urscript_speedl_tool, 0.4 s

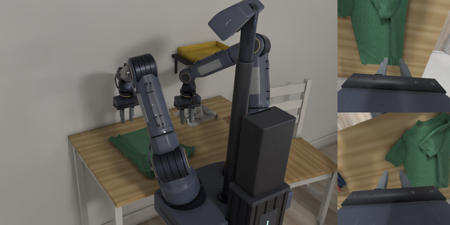R 95 832 1502, 0 100 0, -93 -1 -36, 31. L -175 832 1502, -3 100 4, -85 -1 -52, 31. Base. Camera 985, 1 47 88, 100 -2 0

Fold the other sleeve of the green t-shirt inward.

speedl(in_tool([-0.142, 0.031, 0.019, -0.03, -0.12, -0.14]), a=5) # right
rq_move(182) # right
speedl(in_tool([0.107, -0.061, 0.012, 0.00, 0.03, -0.20]), a=5) # left
rq_move(182) # left
set_base([0.000, 0.000, 0.000])
